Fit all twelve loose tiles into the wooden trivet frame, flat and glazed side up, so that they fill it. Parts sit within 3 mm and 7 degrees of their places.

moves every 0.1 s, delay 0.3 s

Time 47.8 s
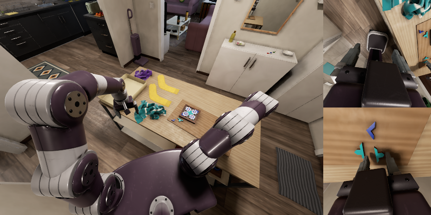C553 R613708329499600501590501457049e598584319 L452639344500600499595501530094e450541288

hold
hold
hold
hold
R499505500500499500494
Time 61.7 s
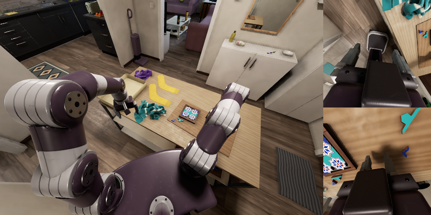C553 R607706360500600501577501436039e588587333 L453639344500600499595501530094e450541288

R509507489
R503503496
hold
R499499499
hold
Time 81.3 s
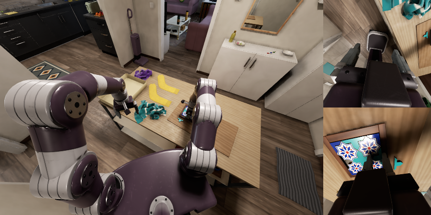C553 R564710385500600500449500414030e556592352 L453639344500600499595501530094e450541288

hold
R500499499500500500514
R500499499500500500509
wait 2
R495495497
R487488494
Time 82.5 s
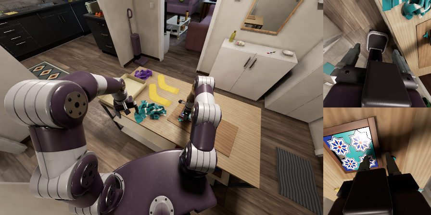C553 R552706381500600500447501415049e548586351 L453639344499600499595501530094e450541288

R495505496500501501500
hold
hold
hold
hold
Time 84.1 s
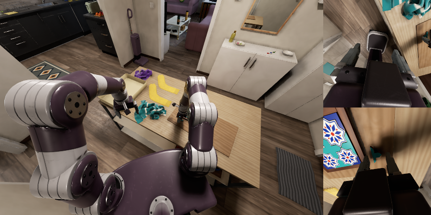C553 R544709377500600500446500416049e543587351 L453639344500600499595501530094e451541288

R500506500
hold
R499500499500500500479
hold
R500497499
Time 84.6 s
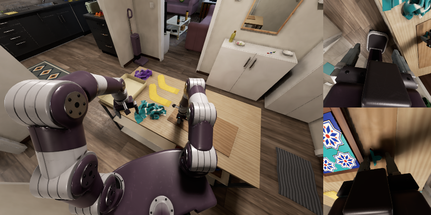C553 R544714377500600500446500416039e543591353 L453639344500600499595501530094e451541288

R500489499
R502481502
R514478512
R528480524500499500500
R537488532
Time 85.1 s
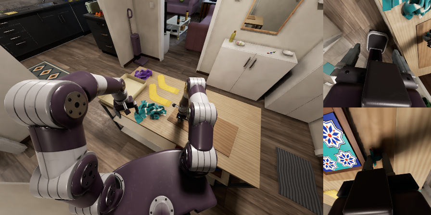C553 R544710378500600500446500416030e543588351 L453639344500600499595501530094e451541288

R541496535500499499500
R540499535
R537500533501499499500
R531501528
R525502521
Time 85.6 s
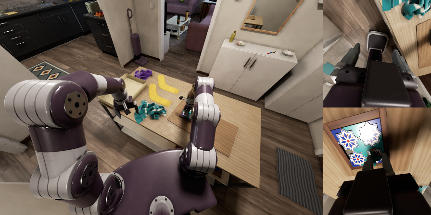C553 R563704395500600499447499415030e555592353 L453639344500600499595501530094e450541287

R517503514
R509504508501499500500
R503502503
hold
hold
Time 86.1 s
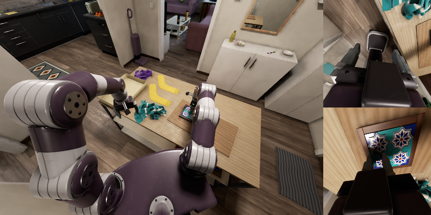C553 R576706405500600500448500414030e561603355 L453639344500600499595501530094e450541287

hold
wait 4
R500499499
R500500499
R499501499
R499502499
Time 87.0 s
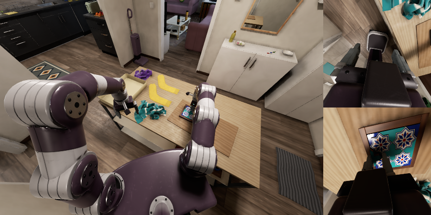C553 R576706406500600500448500414030e561604355 L453639344500600499595501530094e450541287

R499503499
R499503499
R500502499
R500502499
R499502499
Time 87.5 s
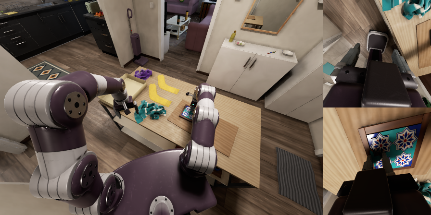C553 R576708406500600500448500414030e561605355 L453639344500600499595501530094e450541287

R499500499
hold
hold
hold
R500499499500500500515
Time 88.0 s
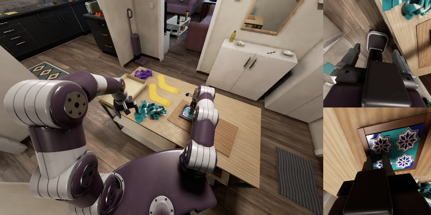C553 R576710406500600500448500414030e561607355 L453639344500600499595501530094e450541287

R499499499500500500509
hold
hold
R500492498
R500480498
R498465495500500500540
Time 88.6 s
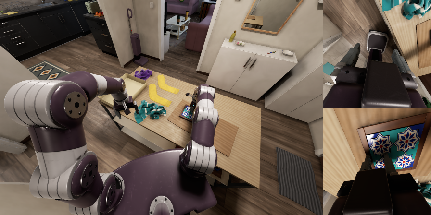C553 R576710406500600500448500414039e561607355 L453639344500600499595501530094e450541287

R495449489500500500540
R492442483500500500538
R489443478499500500500
R490454479
R492469484
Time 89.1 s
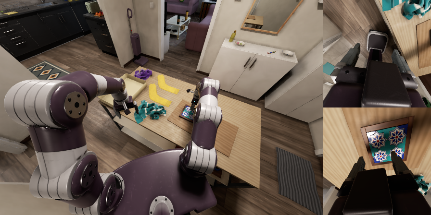C553 R574689402500600501448501414094e559586351 L453639344500600499595501530094e450541287

R495483490
R498493495
R499497498
hold
hold
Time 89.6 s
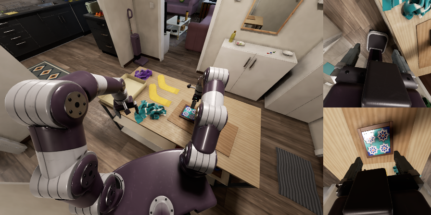C553 R571675395500600500448500414094e557572345 L453639344500600499595501530094e451541288

hold
hold
hold
hold
hold
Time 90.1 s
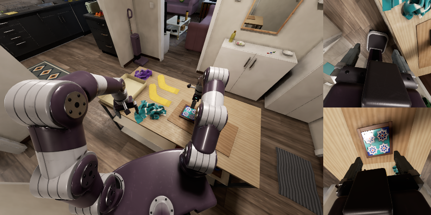C553 R571675395500600500448500414094e557572345 L453639344500600499595501530094e450541288

hold
hold
hold
hold
hold
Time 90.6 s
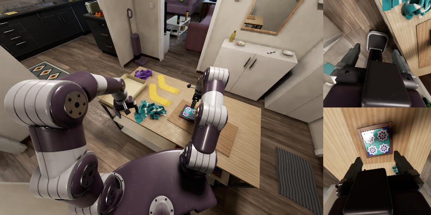C553 R571675395500600500448500414094e557572345 L453639344500600499595501530094e450541288

done
